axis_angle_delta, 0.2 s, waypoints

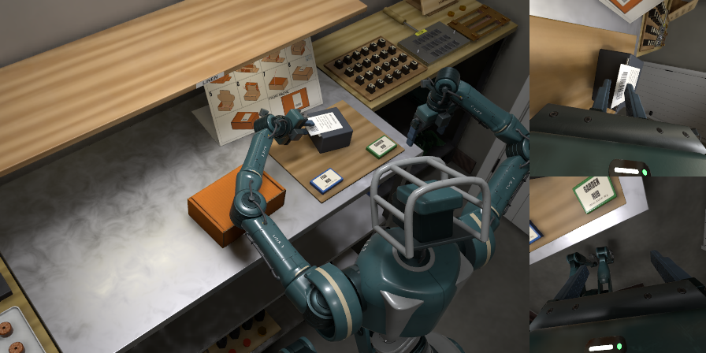R 371 -341 173, 0 0 -100, 0 -100 0, 110. L 624 -91 86, 16 -84 -51, -6 -53 85, 26. Base. Camera -433 753 1377, 55 -36 -75, -49 -87 7

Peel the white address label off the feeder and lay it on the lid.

left position: 0.0 0.0 0.1; rotation: -0.95 0.30 0.00 0.4; gripper: 0.1
base: 0.0 0.0 0.0
